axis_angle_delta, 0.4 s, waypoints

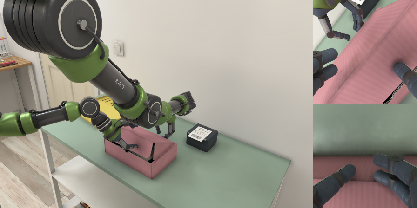R 654 -34 891, 0 20 -98, 2 -98 -20, 22, tips 0 -20 145, 12 19 147, -12 19 146. L 475 -18 964, 82 -19 -54, -54 -57 -62, 72, tips 0 46 145, 12 -42 147, -12 -43 147. Base. Camera -152 -630 1553, 70 55 -45, 63 -78 2

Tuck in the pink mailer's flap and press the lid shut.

right position: -0.4 0.0 -0.4; rotation: 0.79 0.16 -0.59 0.4; gripper: 2.2; thumb: 0.0 0.0 0.0; index: 0.0 0.0 0.0; middle: 0.0 -0.1 0.0
left position: -0.7 -0.1 -2.7; rotation: 0.18 -0.87 0.45 7.3; gripper: 7.2; thumb: 0.0 0.1 0.0; index: 0.0 -0.1 0.0; middle: 0.0 0.0 0.0
base: 0.0 0.0 0.0
